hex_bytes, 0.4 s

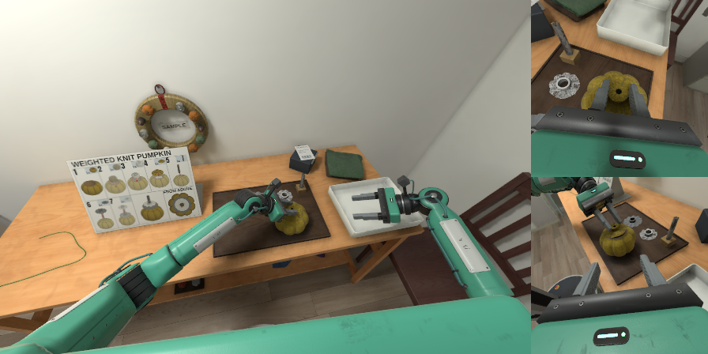R 316 582 403, -88 43 21, 24 0 97, 68. L 102 643 441, 76 58 30, 36 1 -93, 33. Base. Camera 764, 0 73 68, 100 0 0

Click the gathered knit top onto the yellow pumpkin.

7FA80B8048008008006108967F4795800800800FEE800800800
